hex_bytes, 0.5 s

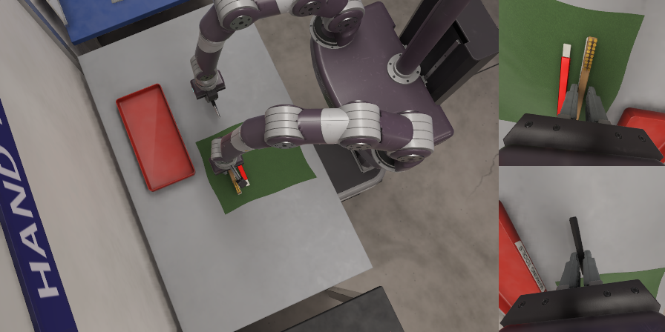R -142 1391 544, -1 100 0, 92 1 39, 12. L -84 1432 315, 1 100 0, -92 1 -39, 19. Base. Camera 1462, -1 98 22, 100 1 0

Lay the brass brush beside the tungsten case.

5C87F57FA800800800FFF827804673800800800CC5800800800
